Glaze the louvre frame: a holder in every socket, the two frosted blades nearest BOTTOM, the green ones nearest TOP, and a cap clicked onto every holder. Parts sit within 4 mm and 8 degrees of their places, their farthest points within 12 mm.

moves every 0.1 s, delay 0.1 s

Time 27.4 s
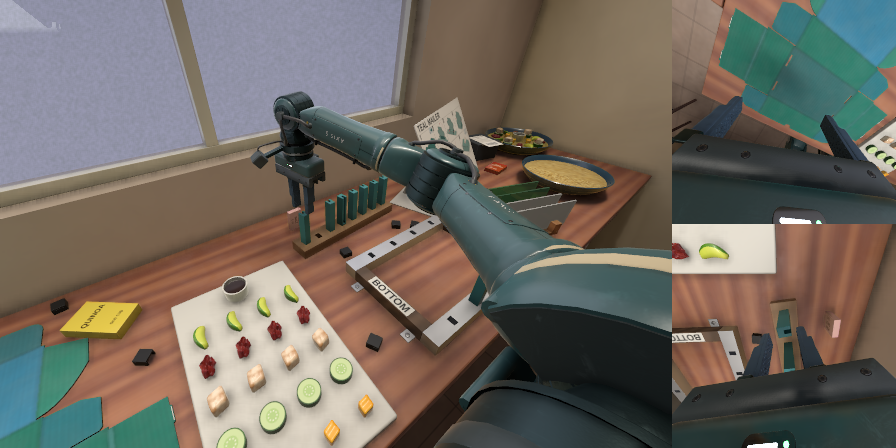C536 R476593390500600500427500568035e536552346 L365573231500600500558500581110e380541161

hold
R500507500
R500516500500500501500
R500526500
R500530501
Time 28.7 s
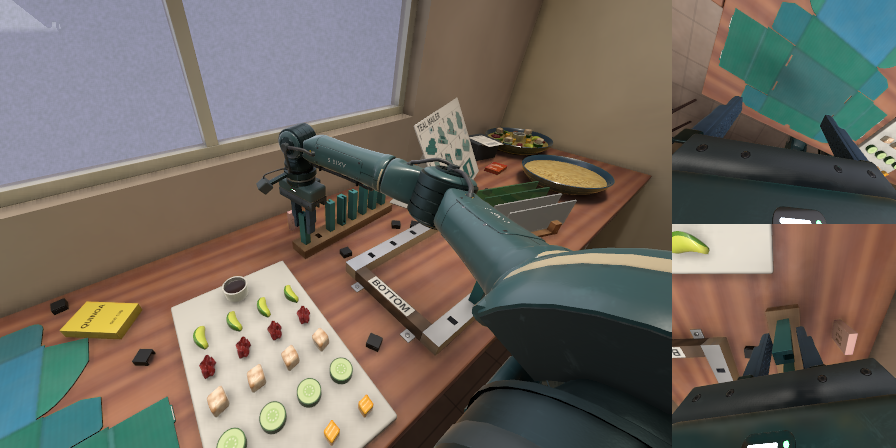C536 R476607390499600500427499568031e537558345 L365573230500600500558500581110e380541161

hold
hold
hold
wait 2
R500492500
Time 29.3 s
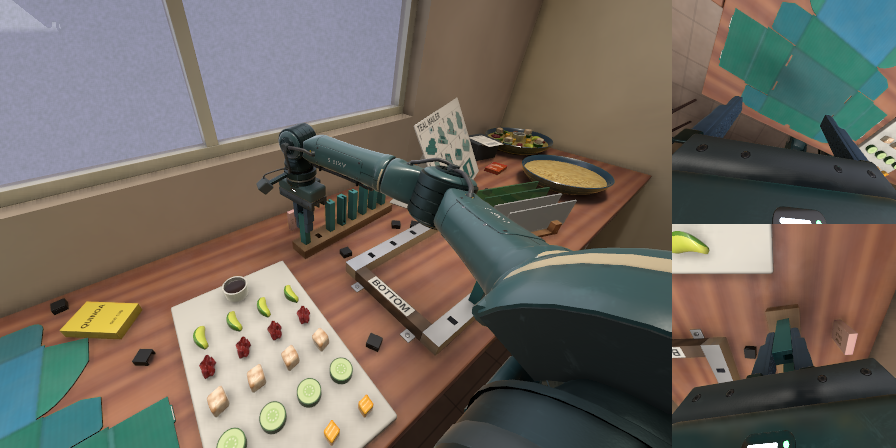C536 R476607390499600500427499568020e537558345 L365573231500600500558500581110e380541161

R500482500
R500472500
R502468499
R508470493500501500500
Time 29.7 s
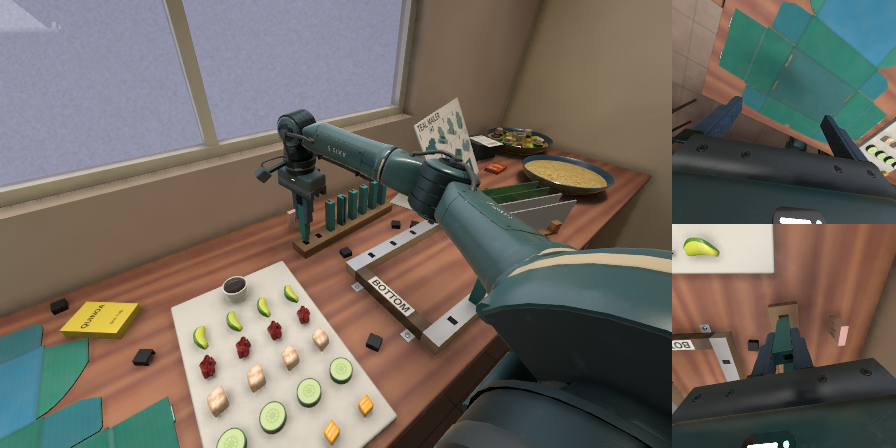C536 R477597390500600500427499568020e537553345 L365573231500600500558500581110e380541161

R516476486
R528484478500502500500
R538491471499503499500
R542496468499503499500
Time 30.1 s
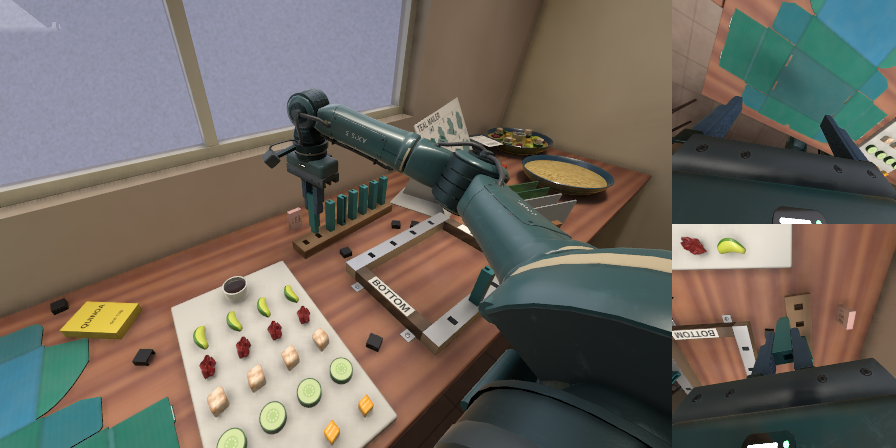C536 R485590383499600501429499570020e547552345 L365573231500600500558500581110e380541161

R543498467499503500500
R542499466499503500500
R542499466499503500500
R542499466499503499500
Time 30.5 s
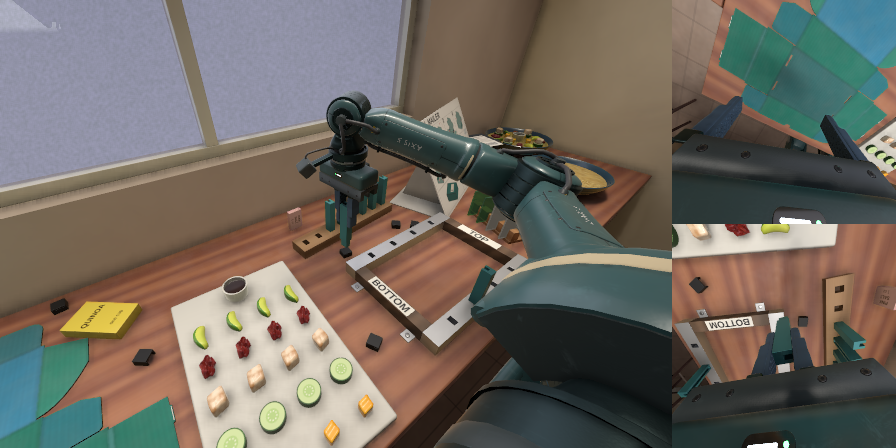C536 R503589369500600501432499573020e568552340 L365573231500600500558500581110e380541161

R543499467499503499500
R542499467499503500500
R542499467499503500500
R543498466499503500500
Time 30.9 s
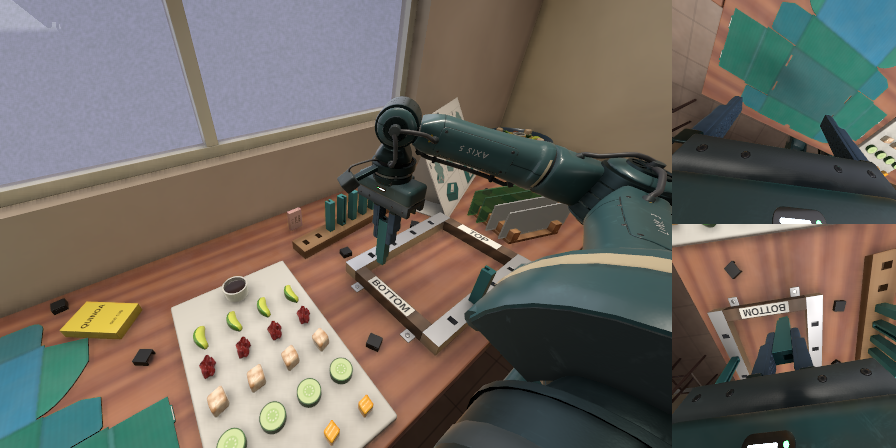C536 R521588355500600501435499576020e588548328 L365573230500600500558500581110e380541161

R542498466500503500500
R542498467500503500500
R541499468499503500500
R537501470499503500500e525480446
